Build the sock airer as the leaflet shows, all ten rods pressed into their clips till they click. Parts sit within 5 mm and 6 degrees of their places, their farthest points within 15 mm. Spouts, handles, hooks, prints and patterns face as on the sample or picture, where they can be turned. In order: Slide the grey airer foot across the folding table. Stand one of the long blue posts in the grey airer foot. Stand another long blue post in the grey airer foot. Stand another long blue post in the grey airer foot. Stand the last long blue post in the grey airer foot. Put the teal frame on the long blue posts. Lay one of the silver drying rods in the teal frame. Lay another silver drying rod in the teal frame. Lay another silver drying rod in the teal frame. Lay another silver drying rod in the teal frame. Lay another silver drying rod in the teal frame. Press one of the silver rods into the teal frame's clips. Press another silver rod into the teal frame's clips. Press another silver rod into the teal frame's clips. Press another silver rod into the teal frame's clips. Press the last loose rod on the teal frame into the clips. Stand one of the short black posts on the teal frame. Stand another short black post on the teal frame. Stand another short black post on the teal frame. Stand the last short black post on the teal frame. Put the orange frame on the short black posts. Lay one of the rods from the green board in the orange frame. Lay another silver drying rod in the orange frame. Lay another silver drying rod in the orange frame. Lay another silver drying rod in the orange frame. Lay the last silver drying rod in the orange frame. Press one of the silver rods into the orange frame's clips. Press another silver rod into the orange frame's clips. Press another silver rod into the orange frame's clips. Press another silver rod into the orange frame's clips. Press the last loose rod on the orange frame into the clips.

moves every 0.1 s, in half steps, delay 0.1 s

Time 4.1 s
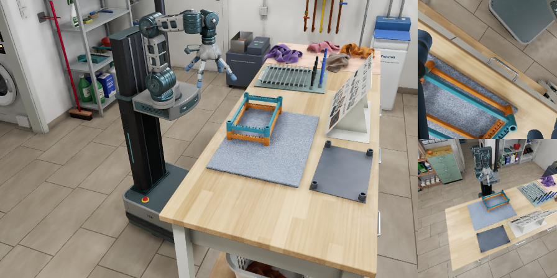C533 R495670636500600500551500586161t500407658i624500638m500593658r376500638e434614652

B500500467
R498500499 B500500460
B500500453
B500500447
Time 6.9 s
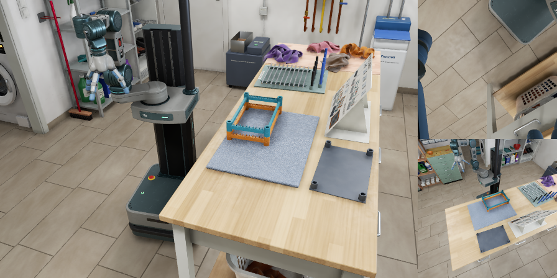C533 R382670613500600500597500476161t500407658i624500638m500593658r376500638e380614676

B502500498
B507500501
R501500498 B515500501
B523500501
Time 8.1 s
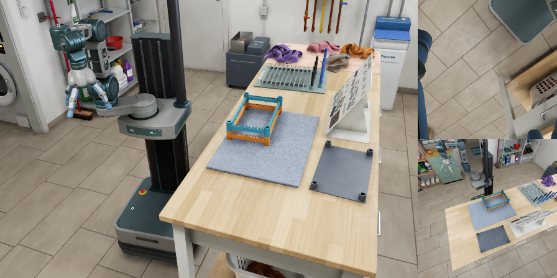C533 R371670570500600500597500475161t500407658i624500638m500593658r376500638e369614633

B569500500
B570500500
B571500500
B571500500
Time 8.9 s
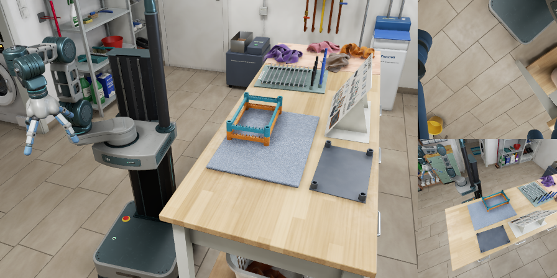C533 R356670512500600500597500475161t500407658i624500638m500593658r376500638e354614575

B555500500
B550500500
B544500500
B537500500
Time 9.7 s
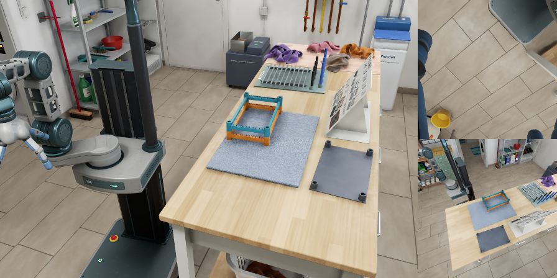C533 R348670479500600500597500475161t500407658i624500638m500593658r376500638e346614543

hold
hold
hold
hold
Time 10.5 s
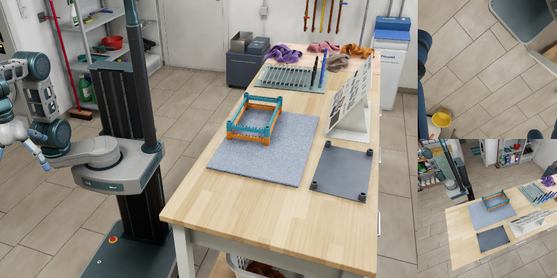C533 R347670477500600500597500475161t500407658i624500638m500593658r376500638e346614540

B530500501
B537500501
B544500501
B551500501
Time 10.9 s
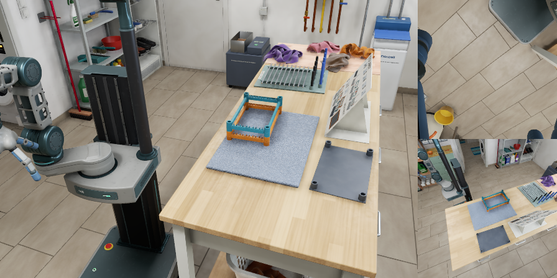C533 R344670462500600500597500476161t500407658i624500638m500593658r376500638e342614525

B557500501
B561500501
B564500502
B567500502
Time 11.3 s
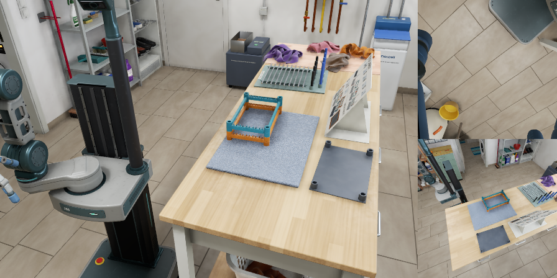C533 R338670436500600500597500476161t500407658i624500638m500593658r376500638e335614499

B569500502
B570500501
B570500501
B569500501
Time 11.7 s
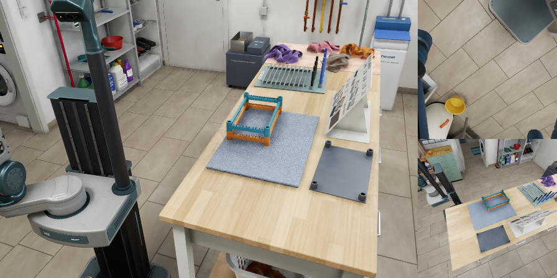C533 R331670406500600500597500476161t500407658i624500638m500593658r376500638e328614469

B566500502
B563500502
B559500501
B554500501
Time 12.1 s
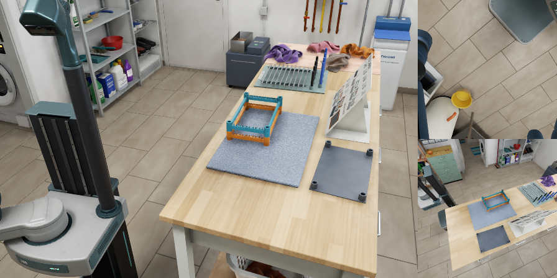C533 R324670379500600500597500477161t500407658i624500638m500593658r376500638e322614442

B548500501
B541500501
B534500501
B527500500
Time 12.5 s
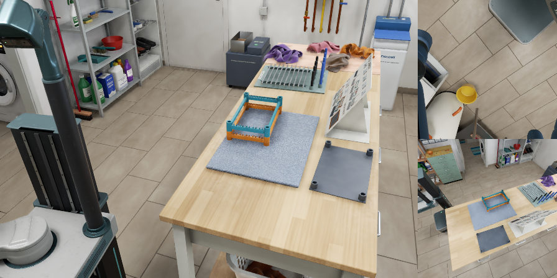C533 R320670360500600500597500477161t500407658i624500638m500593658r376500638e318614423

B519500500
B510500500
B503500499
B499500495
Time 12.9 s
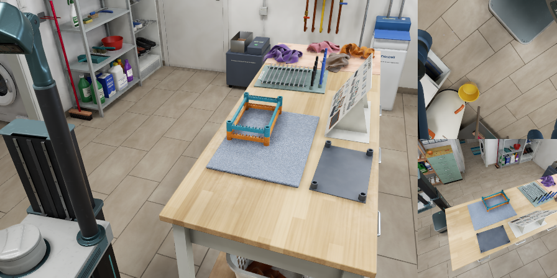C533 R319670355500600500597500477161t500407658i624500638m500593658r376500638e316614418

B499500488
B500500480
B500500474
B500500469
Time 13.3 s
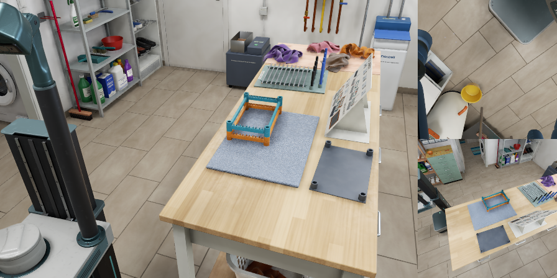C533 R315670357500600500596500472161t500407658i624500638m500593658r376500638e315614421

R499500502 B500500463
B500500457
B500500452
B500500447
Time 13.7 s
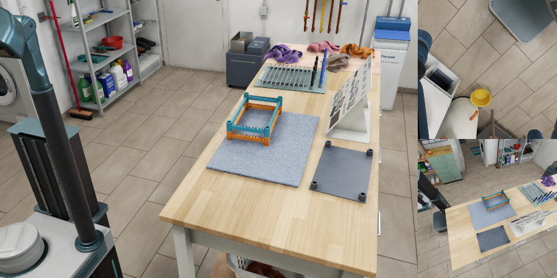C533 R304670364500600500592500460161t500407658i624500638m500593658r376500638e313614426

B500500442
B500500438
B500500434
B500500430
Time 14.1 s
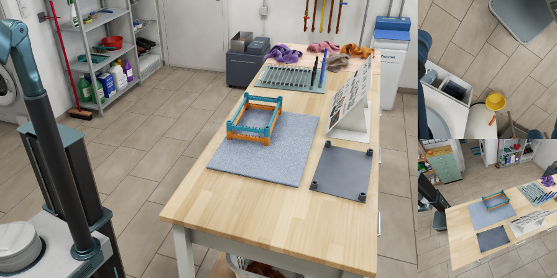C533 R290670375500600500583500444161t500407658i624500638m500593658r376500638e310614435

R499500502 B500500426
B500500423
B500500420
B500500418
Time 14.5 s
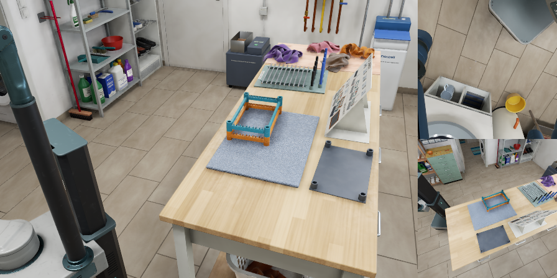C533 R276670393500600500568500426161t500407658i624500638m500593658r376500638e310614447

B500500417
B500500416
B500500415
B500500415
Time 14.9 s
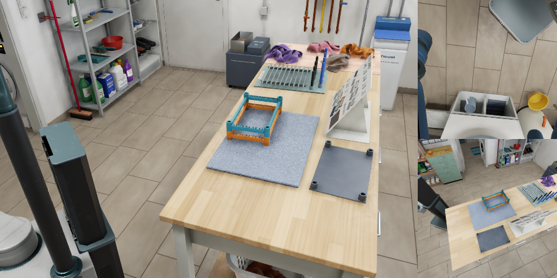C533 R266670416500600500547500412161t500407658i624500638m500593658r376500638e312614459

B500500415
B500500416
B500500417
B500500419
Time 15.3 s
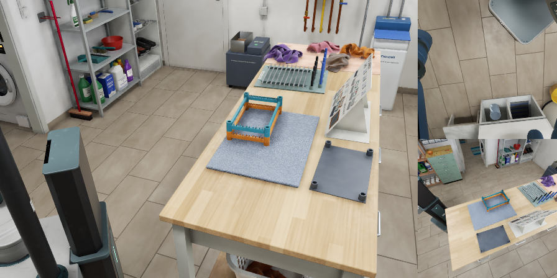C533 R262670440500600500523500403161t500407658i624500638m500593658r376500638e318614470

B500500422
B500500425
B500500428
B500500432
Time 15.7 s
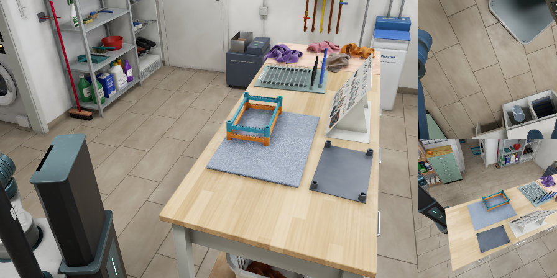C533 R264670462500600500500500400161t500407658i624500638m500593658r376500638e325614479

B500500436
B500500441
B500500445
B500500451
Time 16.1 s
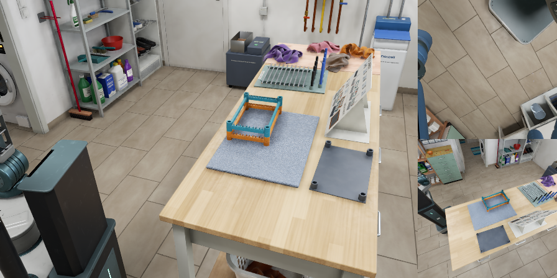C533 R269670479500600500482500402161t500407658i624500638m500593658r376500638e332614485

B500500456
R498500499 B500500462
B500500467
B500500473
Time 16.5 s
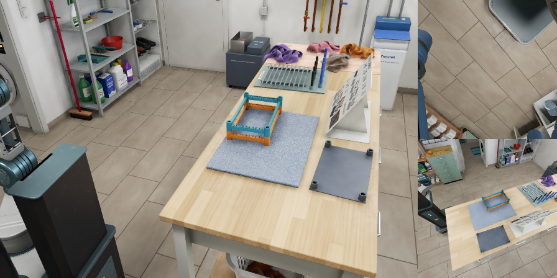C533 R274670490500600500470500405161t500407658i624500638m500593658r376500638e337614488

B500500480
R501500498 B500500486
R499500497 B500500492
hold
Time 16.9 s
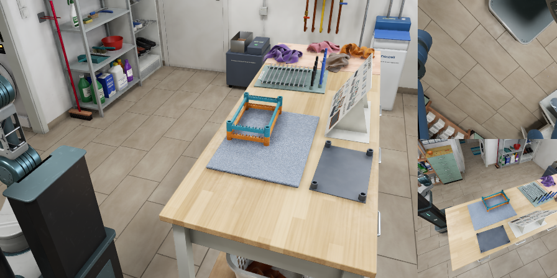C533 R276670494500600500465500406161t500407658i624500638m500593658r376500638e339614488

hold
hold
B499500500
B494500500
B487500499
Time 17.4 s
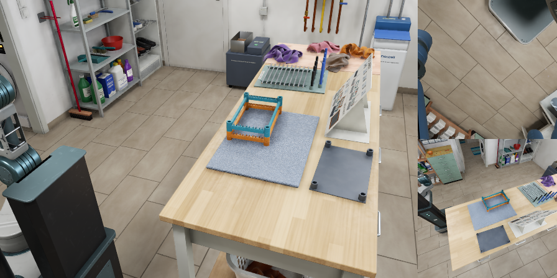C533 R277670494500600500465500406161t500407658i624500638m500593658r376500638e340614488

B480500499
B473500498
B466500498
B460500497
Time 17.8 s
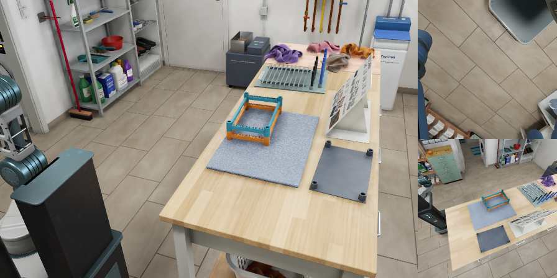C533 R286670491500600500465500406161t500407658i624500638m500593658r376500638e351614484

B454500497
B449500497
B444500497
B440500496
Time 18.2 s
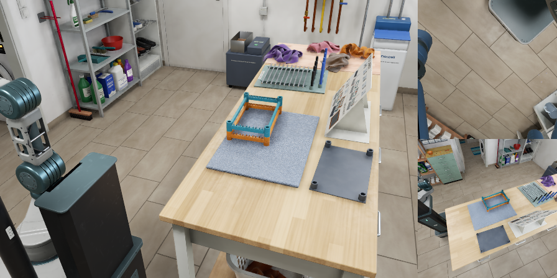C533 R306670484500600500464500407161t500407658i624500638m500593658r376500638e372614476

B436500496
B433500496
B431500496
B430500496
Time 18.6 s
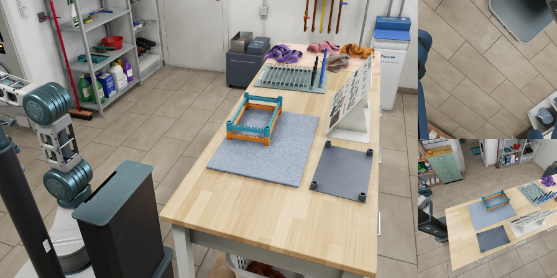C533 R333670474500600500463500407161t500407658i624500638m500593658r376500638e399614466

B429500496
B428500496
B429501496
B430501496
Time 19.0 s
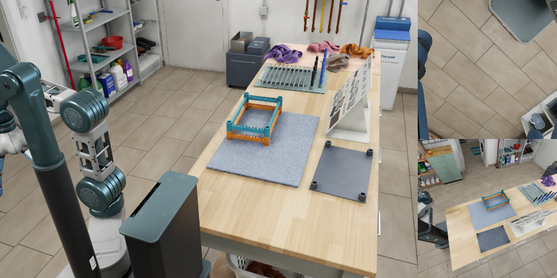C533 R363670463500600500462500407161t500407658i624500638m500593658r376500638e429614455

B432500498
B435500499
B439500497
B442500496
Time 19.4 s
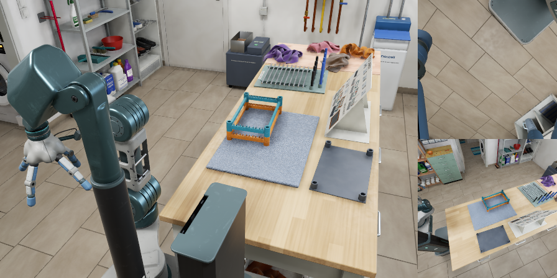C533 R391670453500600500461500408161t500407658i624500638m500593658r376500638e456614444

B447500497
B452500497
B458500497
B464500498
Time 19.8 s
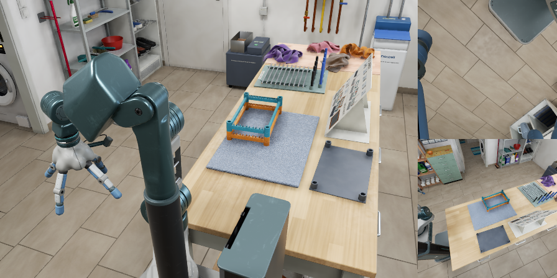C533 R412670445500600500461500408161t500407658i624500638m500593658r376500638e476614435

B471500498
B477500499
B484500499
B491500500
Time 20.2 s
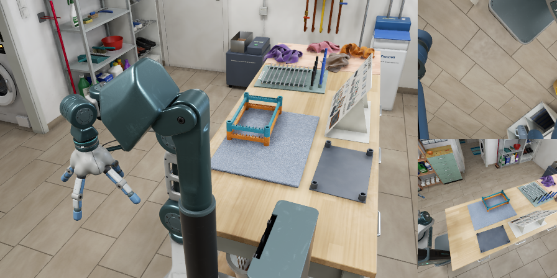C533 R423670440500600500460500408161t500407658i624500638m500593658r376500638e486614431

hold
hold
hold
hold
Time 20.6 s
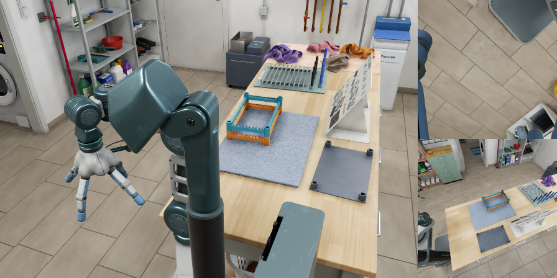C533 R424670440500600500460500408161t500407658i624500638m500593658r376500638e487614431

R515500518500504500500t500504500m500496500
R531502538500510500500t500512500m500488500e525502480
R549504563500516500500t500512500e531506465
R559506575500520500500t500511499m500489499e528506459
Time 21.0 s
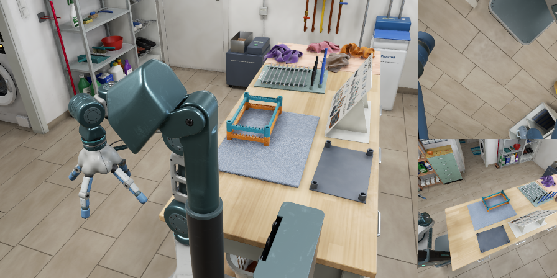C533 R429671445500600500456500410151t500415658i624500638m500586658r376500638e491614427

R567506584500524500500t500511500m500490500
R573506590501524498500t500511500m500489500
R576506589503524499500t500512500m500488500e484510443
R575506582503524499500t500511500m500489500e463512435
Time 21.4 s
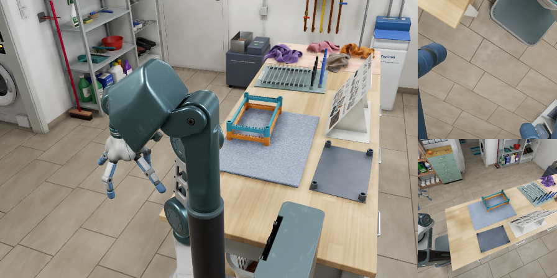C533 R443673463500600498442499419125t500429658i624500638m500573658r376500638e492616419

R573504567503522499500t500512500m500489500e451512440
R570502556503520499500t500512500m500489500e451510449
R569500549504520498500t500510500m500489500e473508471
R580500546504520498500t500505500m500490500e500502496
